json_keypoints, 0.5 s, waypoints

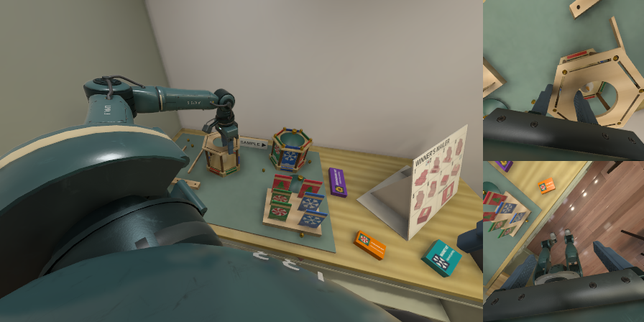R 330 -125 398, 0 0 -100, 0 -100 0, 110. L 398 498 155, 0 -1 -100, 18 98 -1, 41. Base. Head 48 44. Camera 84 61 593, 48 54 -69, 74 -67 0
{"right": {"points": [329.6, -125.6, 517.7, 329.6, -60.5, 397.8, 329.6, -190.5, 397.7]}, "left": {"points": [397.6, 499.1, 275.2, 403.5, 528.2, 155.0, 392.8, 468.2, 155.4]}, "base": [0.0, 0.0, 0.000], "head": [0.838, 0.766]}

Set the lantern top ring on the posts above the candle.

{"right": {"points": [329.5, -125.6, 517.8, 329.5, -60.5, 397.8, 329.5, -190.5, 397.7]}, "left": {"points": [398.3, 498.2, 268.1, 403.5, 522.6, 148.0, 394.5, 472.4, 148.2]}, "base": [0.1, 0.0, 0.000]}
